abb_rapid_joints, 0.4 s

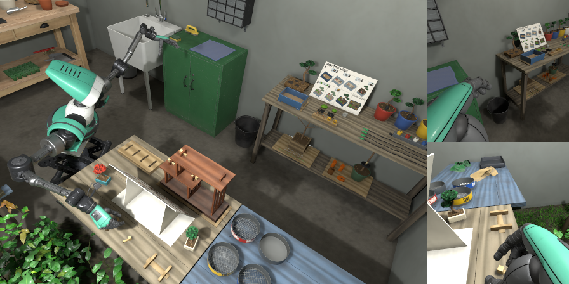R joints 78 113 -61 91 106 -39 48, 497 -645 946, 53 36 -77, 56 -83 0, 14, tips 15 26 124, 15 67 126, 7 43 74, -10 40 66, -21 39 60. L joints 120 71 -42 73 68 -94 42, 550 533 1200, 44 -34 -83, -75 -64 -14, 96, tips 15 31 112, 21 -124 112, 4 -124 114, -12 -125 109, -29 -121 88. Torso joints 120. Base. Camera 848 -1291 2112, 3 72 -69, 100 4 9
T_ROB_R: MoveAbsJ [78.0,112.7,-61.5,90.7,105.7,-38.8,48.4], vmax, fine, tool0;
T_ROB_R: g_MoveTo 14.3;
T_ROB_R: Set_thumb [15.4,25.9,124.3];
T_ROB_R: Set_index [15.1,67.1,125.7];
T_ROB_R: Set_middle [6.7,43.2,74.1];
T_ROB_R: Set_ring [-10.1,40.4,66.0];
T_ROB_R: Set_little [-21.3,38.6,59.8];
T_ROB_L: MoveAbsJ [120.3,70.5,-41.6,72.7,68.4,-94.1,41.7], vmax, fine, tool0;
T_ROB_L: g_MoveTo 96.0;
T_ROB_L: Set_thumb [15.0,30.9,111.7];
T_ROB_L: Set_index [21.2,-123.5,112.1];
T_ROB_L: Set_middle [4.4,-124.1,113.7];
T_ROB_L: Set_ring [-12.5,-124.8,109.4];
T_ROB_L: Set_little [-29.2,-120.8,88.5];
Set_torso [119.8];
Set_base [0.0,0.0,0.0];

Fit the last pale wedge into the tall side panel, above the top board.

T_ROB_R: MoveAbsJ [74.6,108.0,-68.9,84.2,104.1,-29.2,50.2], vmax, fine, tool0;
T_ROB_R: g_MoveTo 14.1;
T_ROB_R: Set_thumb [15.5,25.9,124.3];
T_ROB_R: Set_index [15.0,67.4,125.7];
T_ROB_R: Set_ring [-10.1,40.4,65.5];
T_ROB_R: Set_little [-21.0,38.6,60.0];
T_ROB_L: Set_thumb [14.7,31.2,111.5];
T_ROB_L: Set_index [21.2,-123.9,111.7];
T_ROB_L: Set_middle [4.4,-124.2,113.6];
T_ROB_L: Set_ring [-12.4,-124.8,109.4];
T_ROB_L: Set_little [-29.8,-121.1,88.2];
Set_base [0.1,0.0,0.0];
